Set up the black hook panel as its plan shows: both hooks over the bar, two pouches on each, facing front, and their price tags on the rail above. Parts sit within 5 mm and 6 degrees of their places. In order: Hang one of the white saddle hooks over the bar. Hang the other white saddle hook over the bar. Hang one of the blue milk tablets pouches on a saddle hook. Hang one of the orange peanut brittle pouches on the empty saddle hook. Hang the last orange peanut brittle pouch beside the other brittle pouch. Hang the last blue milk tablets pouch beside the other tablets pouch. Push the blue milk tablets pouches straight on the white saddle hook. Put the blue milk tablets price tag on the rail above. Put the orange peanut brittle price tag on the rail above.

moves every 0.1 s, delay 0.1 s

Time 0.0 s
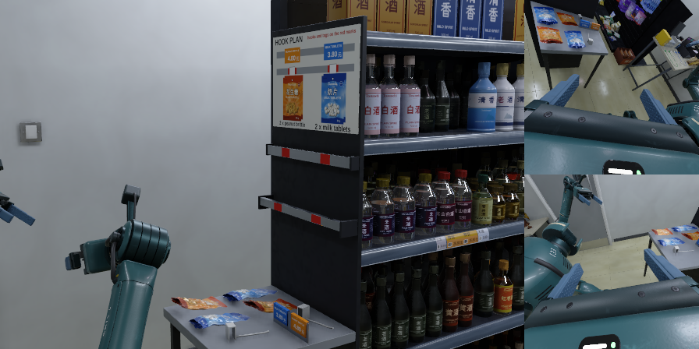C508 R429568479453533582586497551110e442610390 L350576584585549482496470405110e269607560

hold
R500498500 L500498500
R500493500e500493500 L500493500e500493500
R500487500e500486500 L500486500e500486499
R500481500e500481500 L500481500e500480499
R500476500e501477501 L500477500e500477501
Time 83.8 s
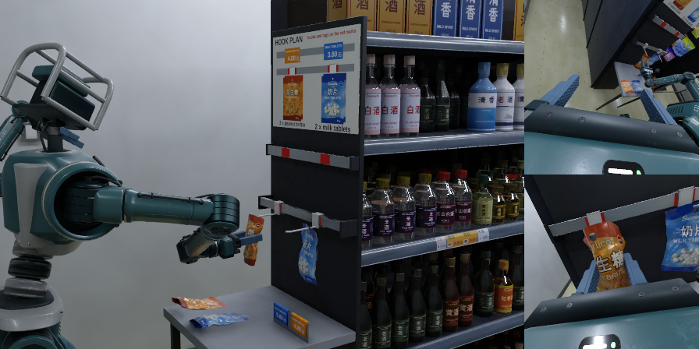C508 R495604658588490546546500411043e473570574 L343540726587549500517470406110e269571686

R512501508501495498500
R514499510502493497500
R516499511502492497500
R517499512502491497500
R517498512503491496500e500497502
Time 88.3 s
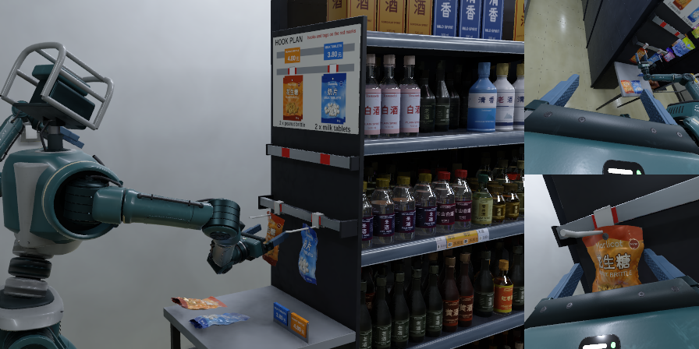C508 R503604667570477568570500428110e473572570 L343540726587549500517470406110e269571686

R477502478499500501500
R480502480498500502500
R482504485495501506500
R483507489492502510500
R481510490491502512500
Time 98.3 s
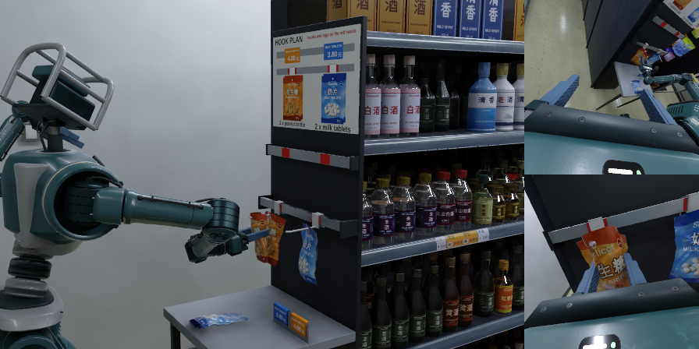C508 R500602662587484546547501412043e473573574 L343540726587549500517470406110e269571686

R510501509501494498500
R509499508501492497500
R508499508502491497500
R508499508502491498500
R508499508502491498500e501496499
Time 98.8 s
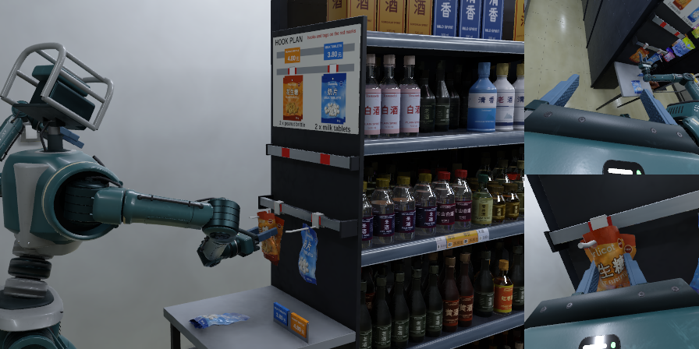C508 R505602667579479558559501420043e473572572 L343540726587549500517470406110e269571686

R507498507501492498500e501495500
R504499505501494498500
R502500502
R501500501
hold
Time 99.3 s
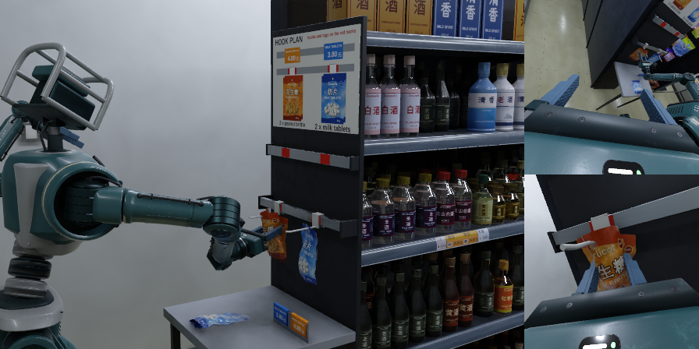C508 R507601669573476564566500425043e473571572 L343540726587549500517470406110e269571686

hold
R499499500500500500540
R498499500500500500540
R498500501500500500540
R497500502500500500540
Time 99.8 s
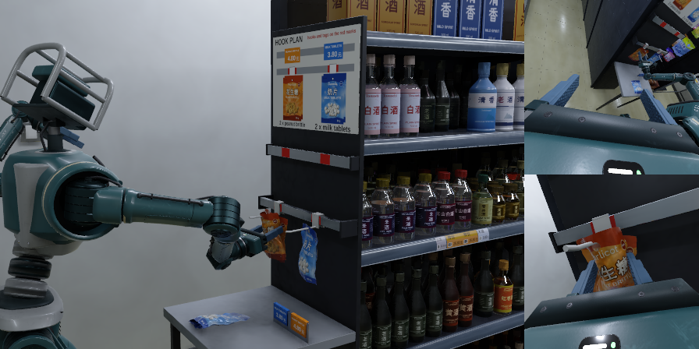C508 R507601669573476564566500425062e473571572 L343540726587549500517470406110e269571686

R496500504500500500540
R496500505500500500539
R496500504
R497500503
hold
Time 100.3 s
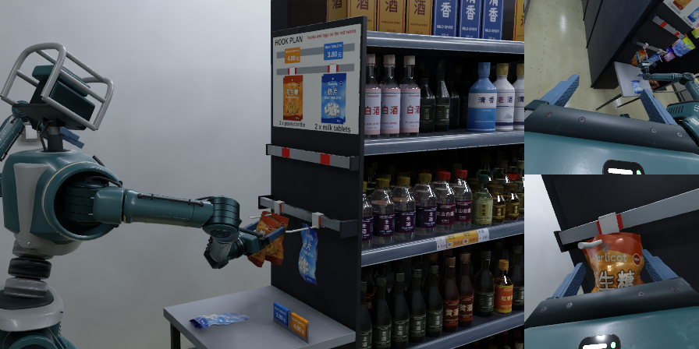C508 R504601671573476564566500425107e473572574 L343540726587549500517470406110e269571686

hold
hold
hold
hold
hold
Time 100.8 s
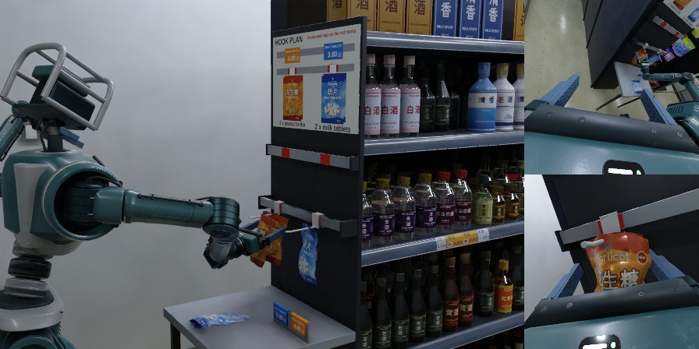C508 R504601671573476564566500425110e473572574 L343540726587549500517470406110e269571686

hold
hold
hold
hold
hold
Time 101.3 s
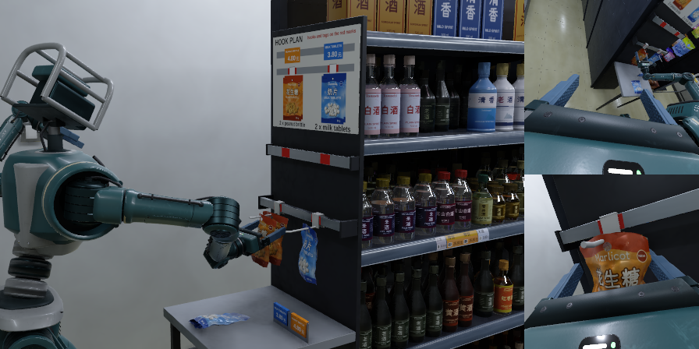C508 R504601671573476564566500425110e473572574 L343540726587549500517470406110e269571686

hold
hold
hold
hold
hold
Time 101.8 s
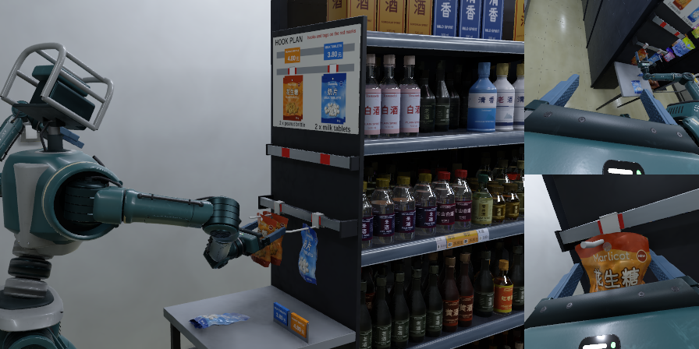C508 R504601671573476564566500425110e473572574 L343540726587549500517470406110e269571686

hold
hold
hold
hold
hold
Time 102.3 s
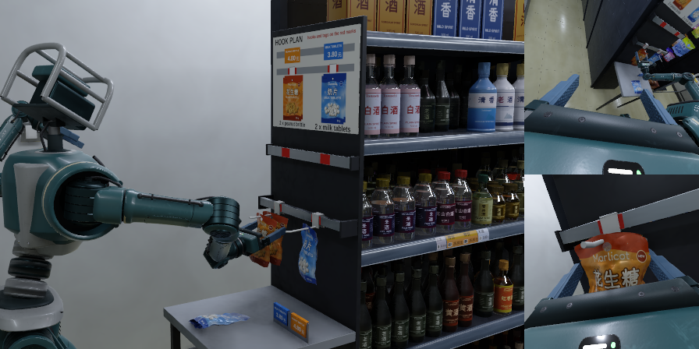C508 R504601671573476564566500425110e473572574 L343540726587549500517470406110e269571686

hold
hold
hold
hold
hold
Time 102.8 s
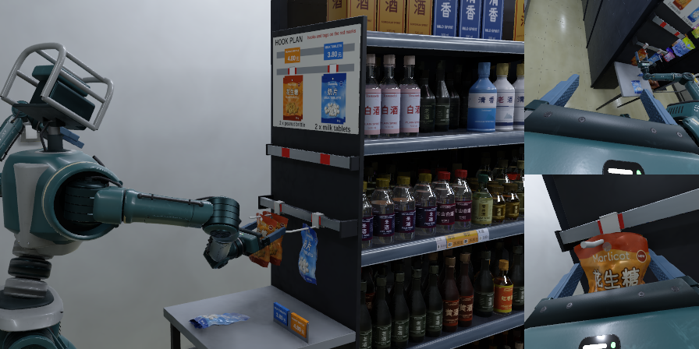C508 R504601671573476564566500425110e473572574 L343540726587549500517470406110e269571686

hold
hold
hold
hold
hold
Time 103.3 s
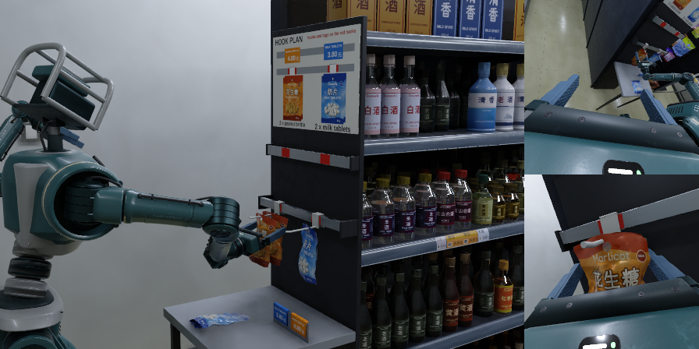C508 R504601671573476564566500425110e473572574 L343540726587549500517470406110e269571686

hold
hold
hold
hold
R492501493
R483502486
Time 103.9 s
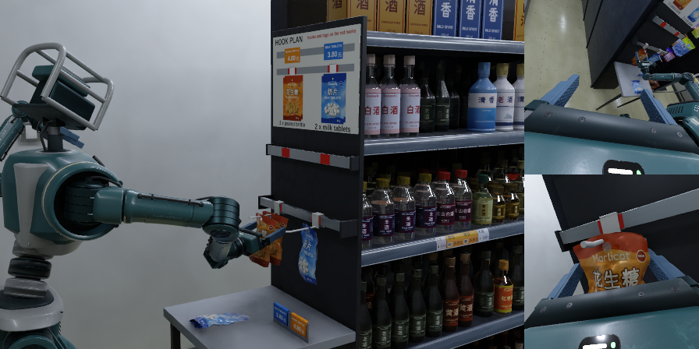C508 R503601670573476564566500425110e473572573 L343540726587549500517470406110e269571686

R477502480e502500488
R475501478e502499487
R477501479499500501500e502499486
R479503481498500503500e501500488
R483505483496501506500e501498489
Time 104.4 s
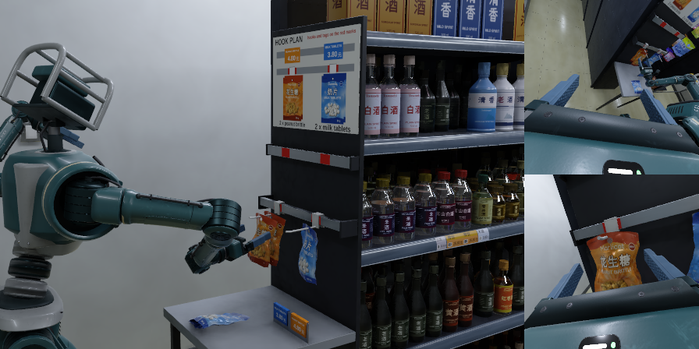C508 R489603658574481565566501425110e474571566 L343540726587549500517470406110e269571686

R486507485493502510500e502493488
R486509484491502512500
R486512481490502514500
R486515480490502515500
R486516480490502514500
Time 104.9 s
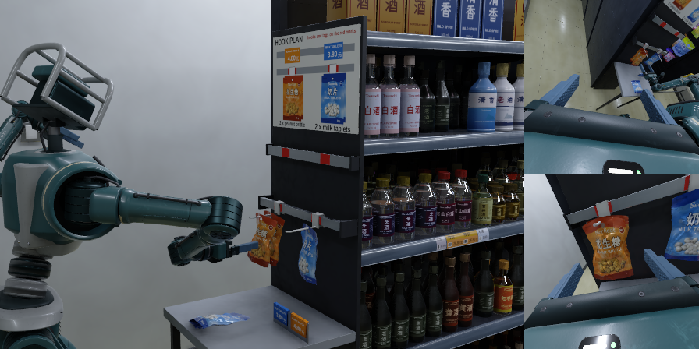C508 R482608649577508563563503422110e475568558 L343540726587549500517470406110e269572686

R487518480490502514500
R488519480490502515500
R488520481490503515500
R489520481490503514500e500494492
R490521482489502514500
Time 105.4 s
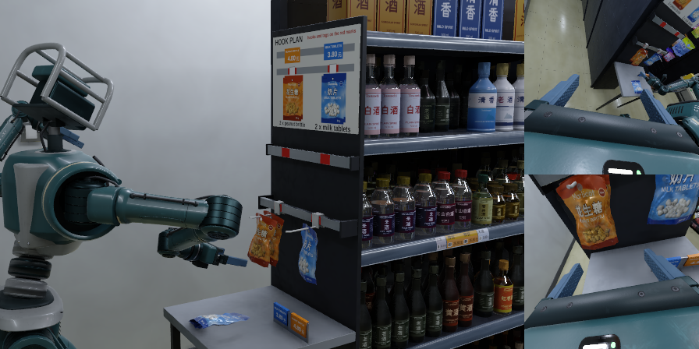C508 R475619638573541554558504419110e474566551 L343540726587549500517470406110e269572686

R490522482489502515500
R490522483490502515500
R491522484490502515500
R492523486490502515500
R493523487489503514500
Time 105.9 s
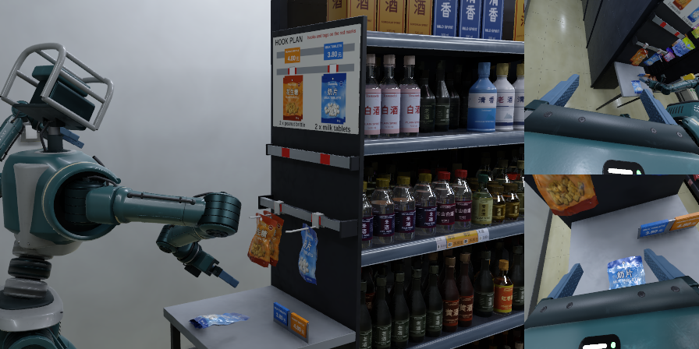C508 R470631629559569541554503416110e474564547 L343540726587549500517470406110e269572686

R494522488489503514500
R494521490490502515500
R496520492491502514500
R498518495492502512500
R500516498494501508500
